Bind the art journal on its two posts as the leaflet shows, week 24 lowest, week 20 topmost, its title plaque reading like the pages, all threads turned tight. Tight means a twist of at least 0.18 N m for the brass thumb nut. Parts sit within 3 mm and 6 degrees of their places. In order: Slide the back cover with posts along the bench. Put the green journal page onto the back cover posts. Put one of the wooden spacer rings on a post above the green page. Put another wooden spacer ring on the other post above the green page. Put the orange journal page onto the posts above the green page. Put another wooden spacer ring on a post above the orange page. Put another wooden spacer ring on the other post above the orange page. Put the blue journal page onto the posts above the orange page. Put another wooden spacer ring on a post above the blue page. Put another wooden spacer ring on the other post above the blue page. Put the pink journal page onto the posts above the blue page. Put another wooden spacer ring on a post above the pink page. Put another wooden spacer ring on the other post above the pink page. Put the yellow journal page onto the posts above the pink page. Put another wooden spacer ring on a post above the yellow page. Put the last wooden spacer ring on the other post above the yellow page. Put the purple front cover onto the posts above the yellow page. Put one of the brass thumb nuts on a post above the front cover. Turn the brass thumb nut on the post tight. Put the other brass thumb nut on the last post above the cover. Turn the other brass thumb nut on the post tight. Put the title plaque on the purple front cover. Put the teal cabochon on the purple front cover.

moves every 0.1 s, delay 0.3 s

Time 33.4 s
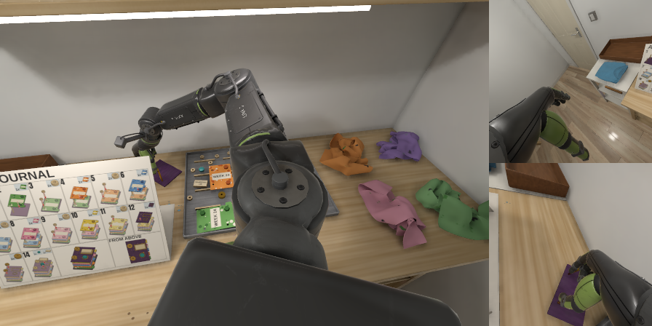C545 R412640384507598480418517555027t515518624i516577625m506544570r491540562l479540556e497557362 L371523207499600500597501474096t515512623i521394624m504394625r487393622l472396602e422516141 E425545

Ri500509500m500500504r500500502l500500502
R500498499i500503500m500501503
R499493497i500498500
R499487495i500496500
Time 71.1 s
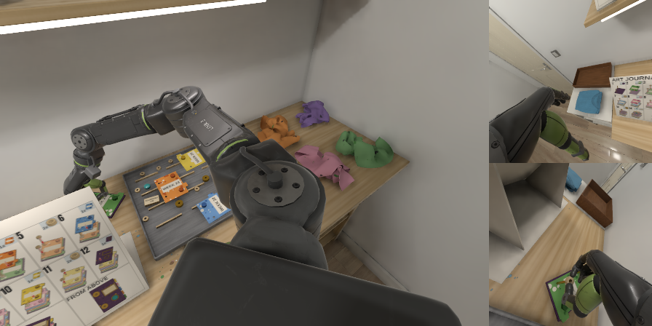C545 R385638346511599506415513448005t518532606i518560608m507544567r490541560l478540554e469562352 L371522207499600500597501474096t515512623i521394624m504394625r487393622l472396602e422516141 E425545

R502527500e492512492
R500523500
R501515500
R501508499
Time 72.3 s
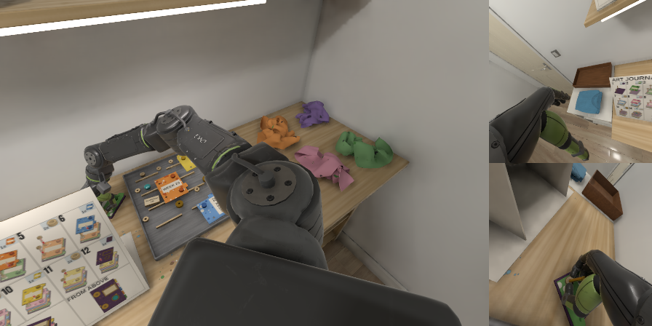C545 R385653346512599505415513449006t518531606i518561608m507544567r490541560l478540554e466571348 L371523207499600500597501474096t515512623i521394624m504394625r487393622l472396602e422516141 E425545

Rm500499505r500499503
Rm500500505r500499503l500500502
Rr500499503
Rm500500502l500500502
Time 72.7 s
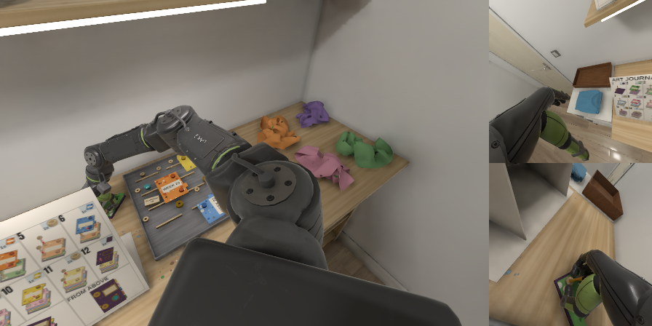C545 R385653346512599505415513449010t518529606i518564608m507543570r490541562l478540556e466571348 L371523207500600500597501474096t515512623i521394624m504394625r487393622l472396602e422516141 E425545

R501497499r500500502
R501486499l501500501
R501473499
R501462499l501499501
R502459499500499500500
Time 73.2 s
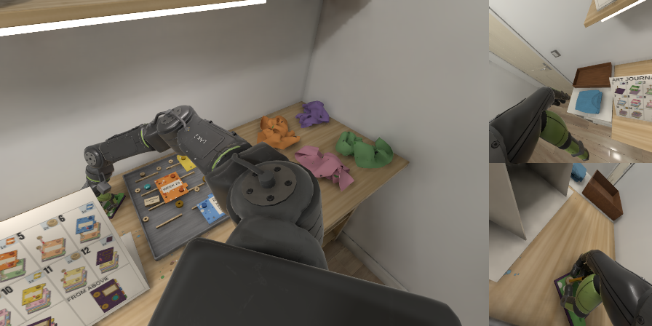C545 R385653346512599505415513449010t518529606i518564608m507543574r490540565l478540558e466570349 L371523207500600500597501474096t515512623i521394624m504394625r487393622l472396602e422516141 E425545

R505463499499495500500
R510472498498489500500e506489505
R516487496497481500500e504496502
R521499495496474501500
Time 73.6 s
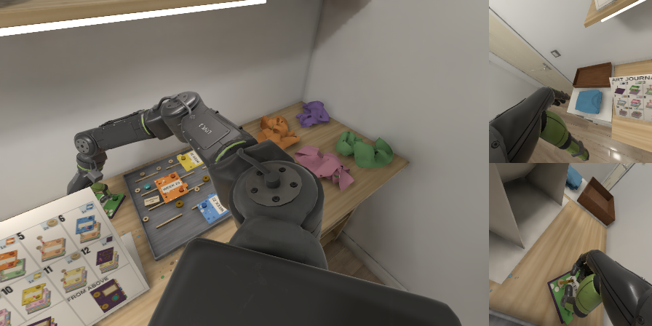C545 R385637346512599506416513448010t518529606i518564608m507543574r490540566l479539559e470562353 L372523207499600500597501474096t515512623i521394624m504394625r487393622l472396602e422516141 E425545

R524508495496470501500
R528514495496467500500
R528514494496466501500
R528514494496465501500
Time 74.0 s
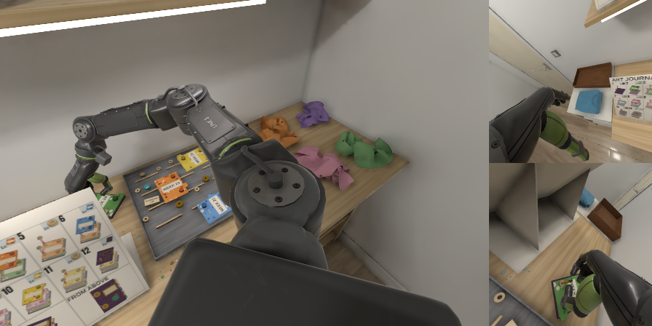C545 R392634345509599504436509424010t518529606i518564608m507543574r490540566l479539559e472563354 L371523207499600500597501474096t515512623i521394624m504394625r487393622l472396602e422517141 E425545

R528513494497465501500
R527511494497466502500e494505496
R527510494498467502500e495502498
R526508495498468501500
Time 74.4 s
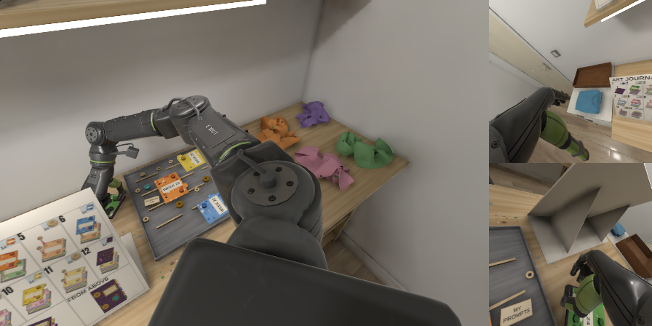C545 R404640343506600503481504402010t518529606i518564608m507543574r490540566l479539559e471569352 L371523207499600500597501474096t515512623i521394624m504394625r487393622l472396602e422516141 E425545

R523509495498471501500
R520510495499475501500
R515508497500481501500
R510505498500488501500
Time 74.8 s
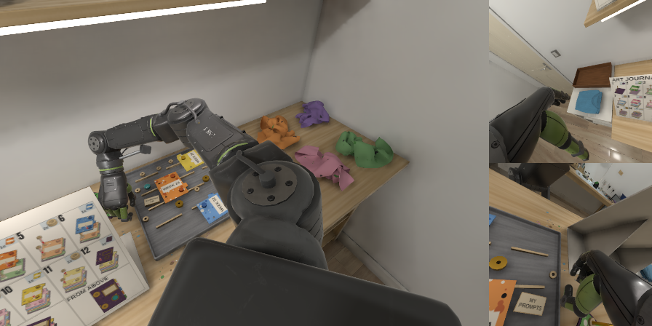C545 R415644341502600501529500404010t518529606i518564608m507543574r490540566l479539559e471569352 L371523207499600500597501474096t515512623i521394624m504394625r487393622l472396602e422516141 E425545

R506502498500494500500
hold
hold
hold
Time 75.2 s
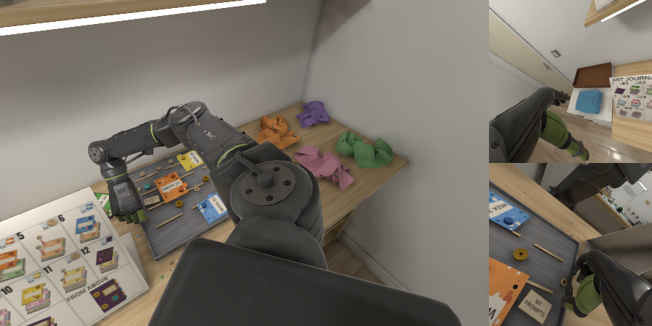C545 R420648340500600500552500414010t518529606i518564608m507543574r490540566l479539559e472570352 L371523207499600500597501474096t515512623i521394624m504394625r487393622l472396602e422516141 E425545

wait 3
R500504499
R499509499
R500511499
R500509499
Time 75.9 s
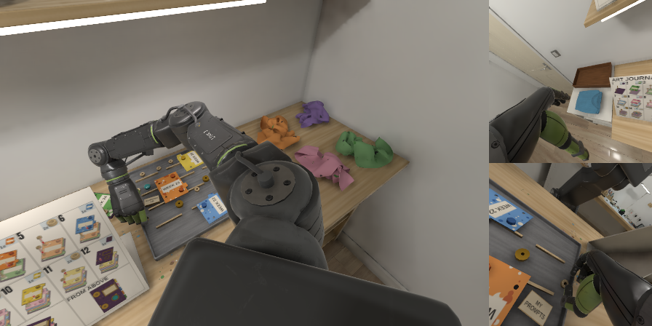C545 R420648340500600500552500415010t518529606i518564608m507543574r490540566l479539559e471571352 L371523207499600500597501474096t515512623i521394624m504394625r487393622l472396602e422516141 E425545

R500507499
R501505499
R501503500
hold
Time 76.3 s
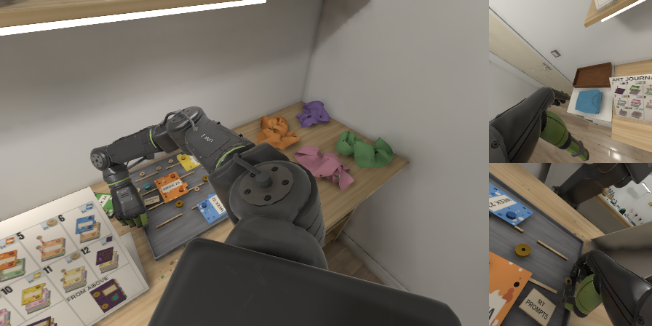C545 R419653340500600500552500415010t518529606i518564608m507543574r490540566l479539559e469573350 L371523207500600500597501474096t515512623i521394624m504394625r487393622l472396602e422516141 E425545

R501499499
Rt499505500i500495500
hold
Rt500504500i501495500
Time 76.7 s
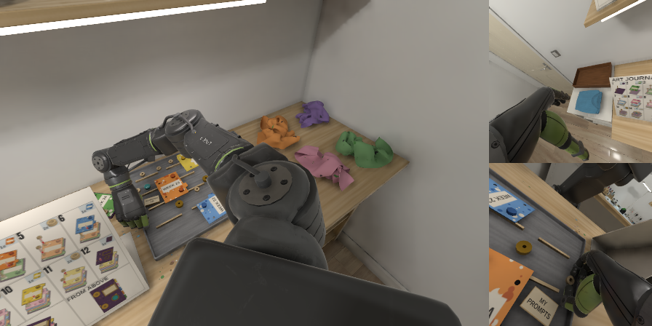C545 R420654340500600500552500415010t518529606i518564608m507543574r490540566l479539559e469574349 L371523207499600500597501474096t515512623i521394624m504394625r487393622l472396602e422516141 E425545

Rt500498500i500499499
Rt501500499i501497498m500500499r500501498l500500499
Rm500500497r500500497l500500497
Rt500503499
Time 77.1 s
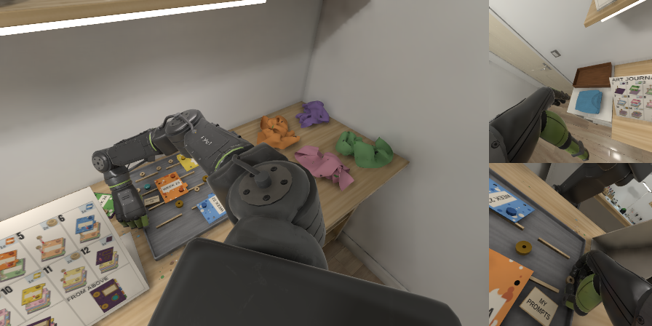C545 R420654340500600500552500415005t517532607i518561609m507543574r490540566l479539559e469574350 L371523207499600500597501474096t515512623i521394624m504394625r487393622l472396602e422516141 E425545

Rm500500497r500500497
Ri500497499m500500497l501501498
Rm500500497r500501498
Rr500501498l500501498
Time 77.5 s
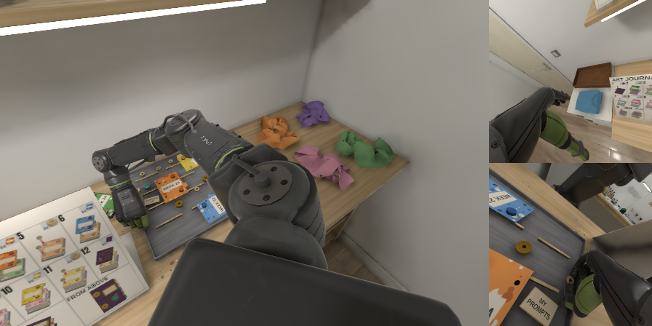C545 R420654340500600500552500415005t518532606i519560608m507543571r490540563l478539556e469574350 L371523207499600500597501474096t515512623i521394624m504394625r487393622l472396602e422516141 E425545

R501497499
R501489499e500492502
R500479500500501500500
R497474501500505500500
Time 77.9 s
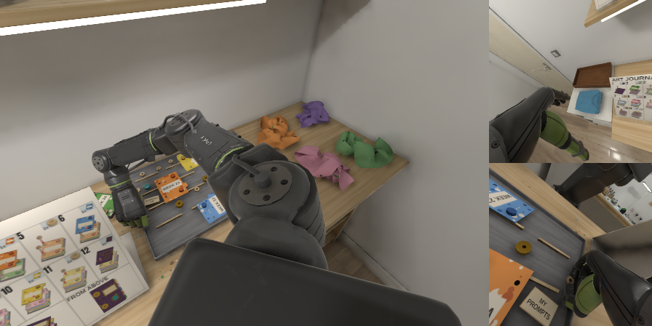C545 R420654340500600500552500415005t518532606i518560608m507543568r490541560l478541554e469574350 L371523207499600500597501474096t515512623i521394624m504394625r487393622l472396602e422516141 E425545

R493473501499510500500
R486476502499517500500
R480481503500523500500
R477484504500527500500
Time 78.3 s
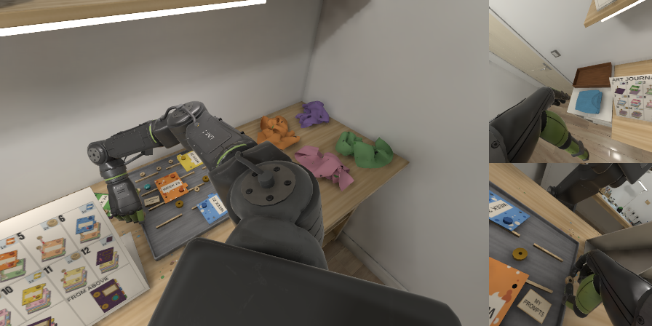C545 R418645340500600500546500411005t518532606i518560608m507543568r490541560l478541554e471569352 L371523207499600500597501474096t515512623i521394624m504394625r487393622l472396602e422516141 E425545

R475485504500529501500e499494501
R475486505500530501500
R475486505500530500500
R475488504500529500500
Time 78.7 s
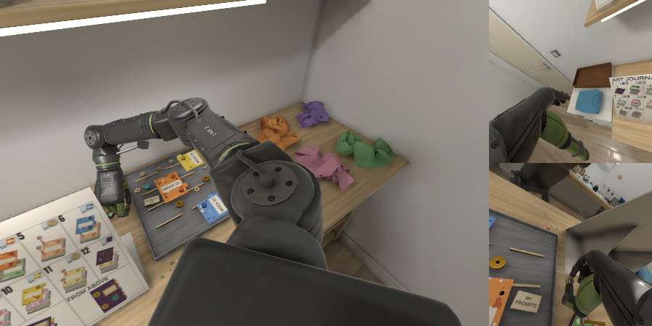C545 R408638342500600500509500400005t518532606i518560608m507543568r490541560l478541554e471567352 L371523207500600500597500474096t515512623i521394624m504394625r487393622l472396602e422516141 E425545

R475491504501529501500
R475495505501530501500
R475497505500530501500e500497501
R475499504500529501500e499496499
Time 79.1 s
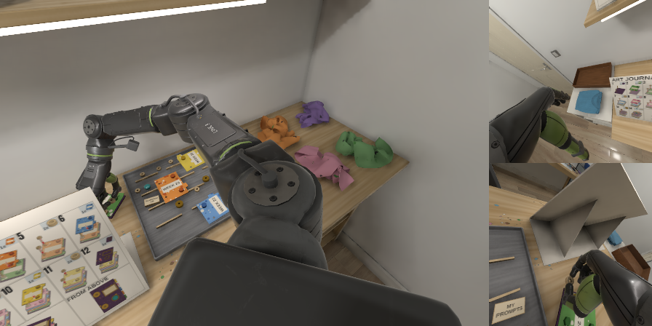C545 R397633344501600500466500406005t518532606i518560608m507543568r490541560l478541554e472565353 L371523207499600500597501474096t515512623i521394624m504394625r487393622l472396602e422516141 E425545

R476499504500529501500e498496499
R475499504500530501500
R475500505501530500500
R475500504501529500500
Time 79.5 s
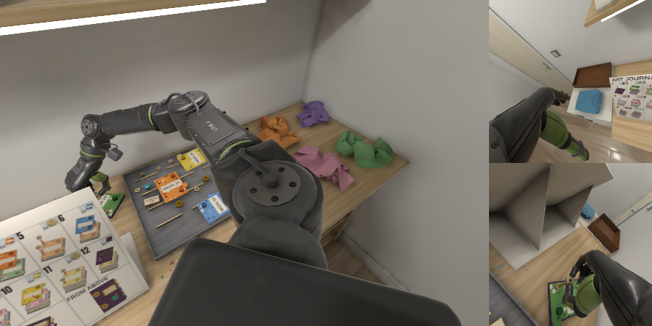C545 R385633346500600499429500430005t518532606i518560608m507543568r490541560l478541554e472564353 L371523207499600500597501474096t515512623i521394624m504394625r487393622l472396602e422516141 E425545

R476500504501529501500
R477501503501527501500e483489491
R479502503500525500500
R484502502500519500500
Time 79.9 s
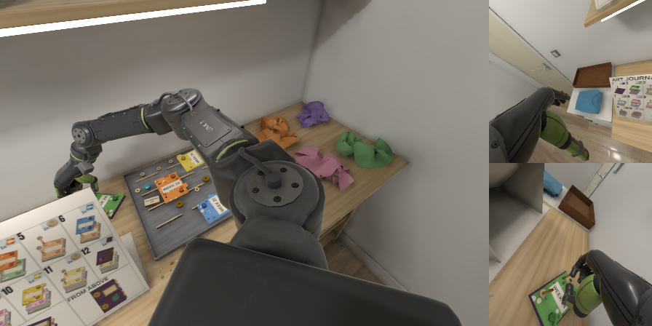C545 R374634349500600499405500468005t518532606i518560608m507543568r490541560l478541554e468562351 L371523207500600500597501474096t515512623i521394624m504394625r487393622l472396602e422516141 E425545

R490501502501513501500
R495500501501507501500
hold
hold
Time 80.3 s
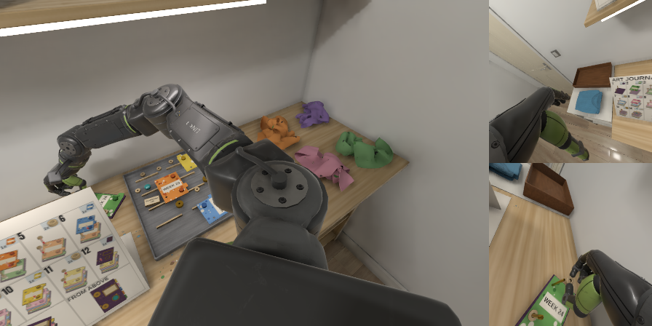C545 R367635350500600499400500496005t518532606i518560608m507543568r490541560l478541554e462558348 L371523207500600500597500474096t515512623i521394624m504394625r487393622l472396602e422516141 E425545

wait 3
R502499499
hold
R502499499
hold
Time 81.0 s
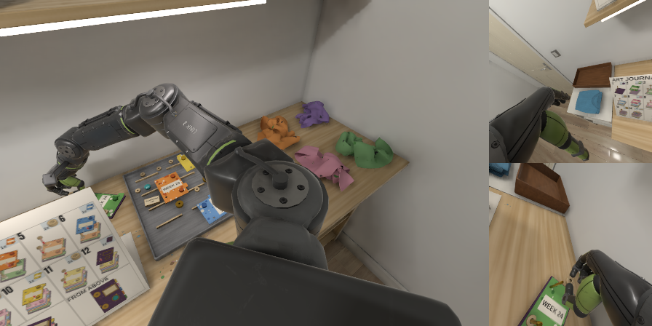C545 R366635350500600500400500498005t518532606i518560608m507543568r490541560l478541554e461558347 L372523207499600500597501474096t515512623i521394624m504394625r487393622l472396602e422516141 E425545

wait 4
R502500496
R502501494500500499500
R502501495
R502501496
R502501498t500503498i500498499m500501499
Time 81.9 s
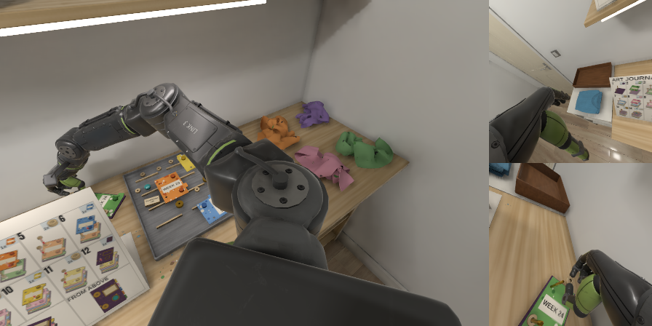C545 R367636349500600500400500498005t518532606i518560608m507543568r490541560l478541554e461558347 L372523207499600500597501474096t515512623i521394624m504394625r487393622l472396602e422516141 E425545

R502501499
R502503499
R501505499
R501508499
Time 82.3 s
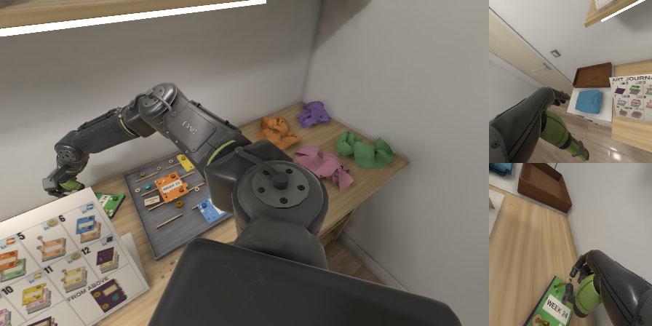C545 R367637348501600500400501498005t518533606i518560608m507544567r490541560l478541554e461558347 L372523207500600500597501474096t515512623i521394624m504394625r487393622l472396602e422516141 E425545

R501511499
R501516499
R501520500
R502524499
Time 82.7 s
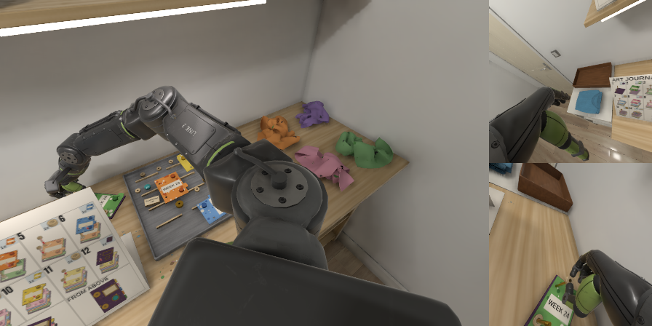C545 R367640348501600500400501498005t518533606i518561608m507544567r490541560l478541554e461561346 L372523207499600500597501474096t515512623i521394624m504394625r487393622l472396602e422516141 E425545

R501521499
R501515500
R501509499
R501504499
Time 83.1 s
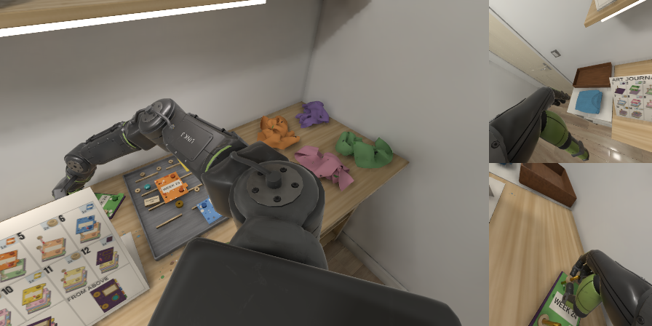C545 R367649348501600499400501498004t518533605i518561608m507544567r490541560l478541554e459568344 L371523207500600500597501474096t515512623i521394624m504394625r487393622l472396602e422516141 E425545

R501503499t500501500
Ri500499500
Rt500499500i500501500
Rt500496501i500503500
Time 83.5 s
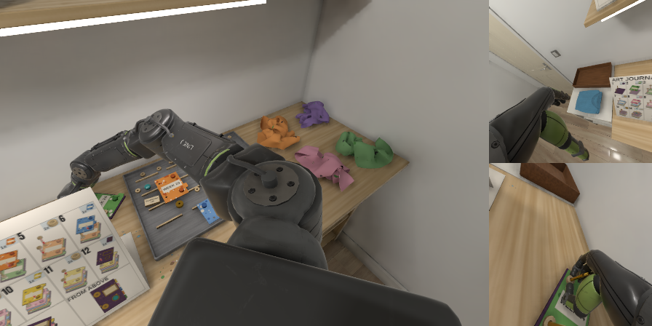C545 R367653348501600500400501498005t518533605i518561608m507544567r490541560l478541554e458571342 L372523207499600500597501474096t515512623i521394624m504394625r487393622l472396602e422516141 E425545

hold
Rt500498500
Ri500501500m500500503r500500502l500500502
Rm500499505r500500503l501498503
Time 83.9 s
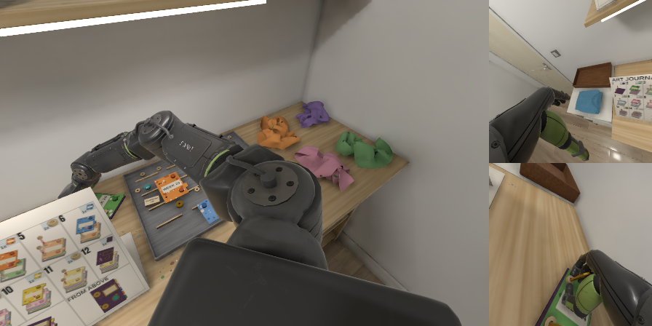C545 R367654348501600500400501498008t517531606i518563608m507544567r490541560l478541554e458571342 L372523207499600500597501474096t515512623i521394624m504394625r487393622l472396602e422516141 E425545

Rm500499505r500501503l501499504
Rm500500504r500500502l501499503
Rr500500502
R501497500l500500501
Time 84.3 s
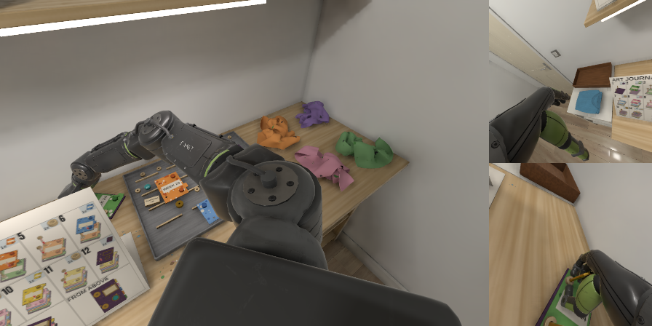C545 R367654348501600500400501498009t517530606i518564608m507544571r490541562l478540556e458571342 L372523207499600500597501474096t515512623i521394624m504394625r487393622l472396602e422516141 E425545

R501487500m500500501r500500502l500500501e498489502
R502474499r500499501
R502464499r500499501
R502459499
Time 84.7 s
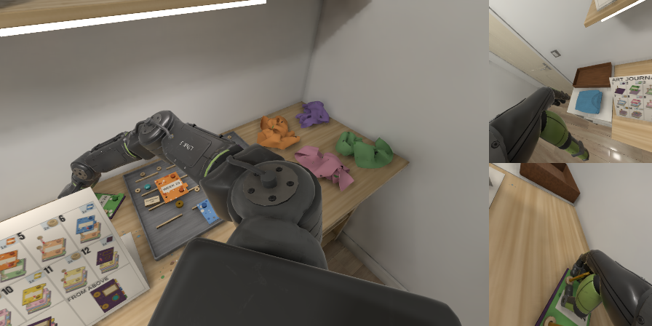C545 R367652348501600500400501498010t517530606i518564608m507544574r490541565l479539559e458569343 L372523207500600500597501474096t515512623i521394624m504394625r487393622l472396602e422516141 E425545

R504459501
R508464503500501500500t500499500i500501499
R516475510500503500500
R524486517500505500500e519485512
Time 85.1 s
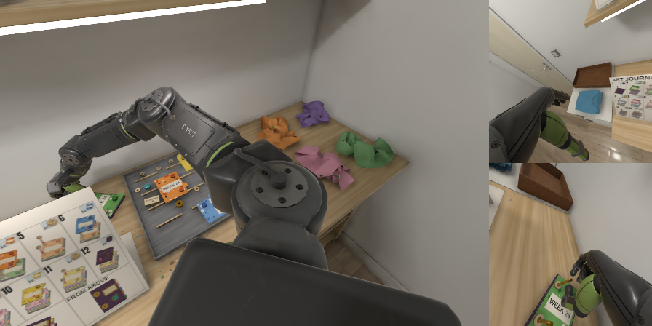C545 R368636349500600500400500498009t517530606i518564608m507544574r490540566l479539559e462557348 L372523207499600500597501474096t515512623i521394624m504394625r487393622l472396602e422516141 E425545

R534498523500507499500e527489515
R540505525500508500500e533500518
R545510525500509500500e539504518
R546511524500509500500e541506516
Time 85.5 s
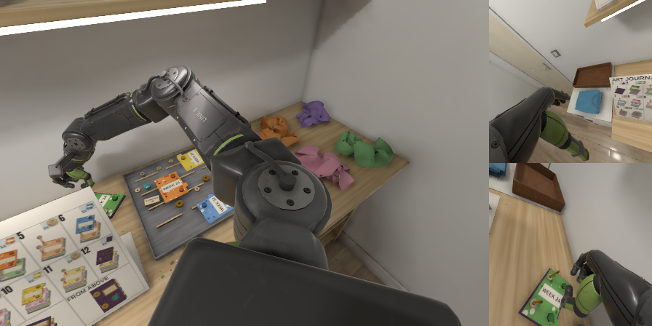C545 R377629356500600500400500505011t518529606i518565607m507544574r490540566l479539559e471550354 L372523207500600500597500474096t515512623i521394624m504394625r487393622l472396602e422516141 E425545

R547511520500509500500e541505513
R549511516500509499500
R550510511500509500500
R551510507500509500500
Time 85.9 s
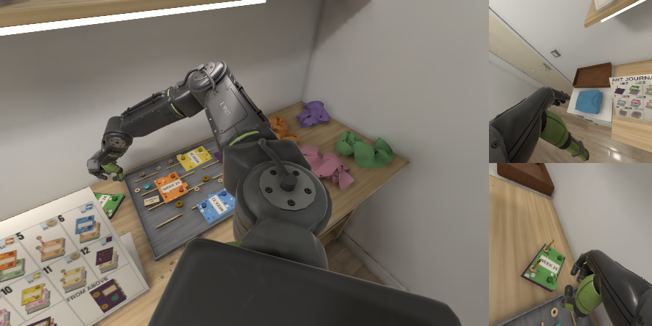C545 R396634366500600500402500519011t518529606i518565607m507544574r490540566l479539559e489552361 L371523207499600500597501474096t515512623i521394624m504394625r487393622l472396602e422516141 E425545

R551510503500509500500
R551509499500509500500
R550509496500509499500
R545507495500508499500
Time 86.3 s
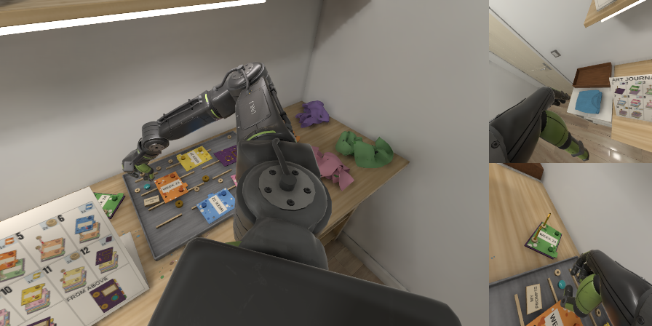C545 R417639371500600501405500532011t518529606i518565607m507544574r490540566l479539559e509554364 L371523207500600500597501474096t515512623i521394624m504394625r487393622l472396602e421516141 E425545

R537506495500507500500
R529505495500505500500
R520504495500503499500
R512503497500502499500
